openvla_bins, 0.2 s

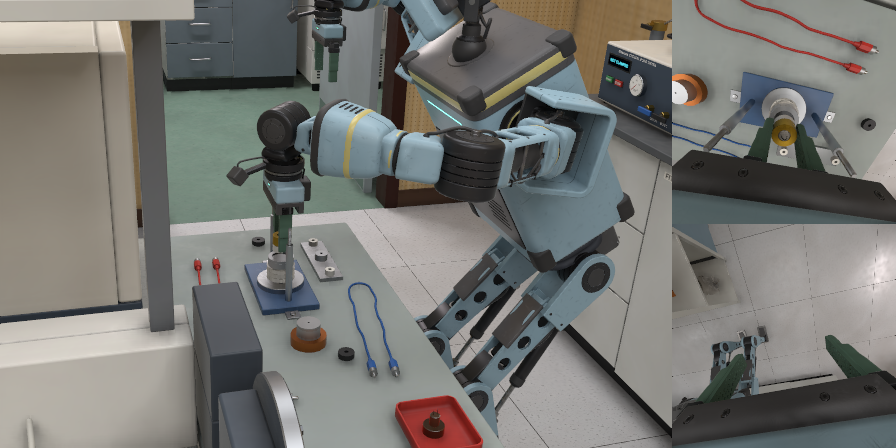R -26 -382 2037, -4 91 41, -30 -41 86, 110. L -94 28 1418, -5 91 42, -28 -41 87, 29. Base. Camera 716, 4 -91 -42

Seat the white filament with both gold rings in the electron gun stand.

128 128 128 128 128 128 255 128 131 129 128 128 128 45 128 128 128
